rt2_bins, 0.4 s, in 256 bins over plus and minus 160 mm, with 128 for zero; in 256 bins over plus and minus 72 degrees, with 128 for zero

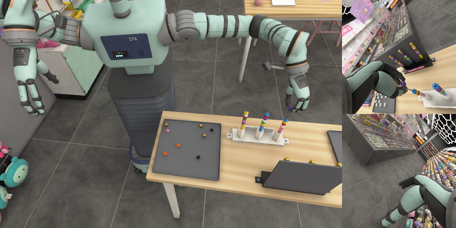R 527 -84 1251, 0 0 -100, 100 0 0, 81, tips 13 -10 103, 18 89 104, 3 90 105. L 398 583 1016, 0 -1 -100, -93 -38 0, 10, tips 12 -27 104, 20 -49 105, 5 -49 105. Base. Camera 866 248 1592, -62 -9 -78, -3 100 -9

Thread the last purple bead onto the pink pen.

0 128 128 128 128 128 128 0 128 128 128 128 128 128 128 128 128 126 133 127 128 127 129 230 128 128 128 128 128 128 128 128 128 128 128 128
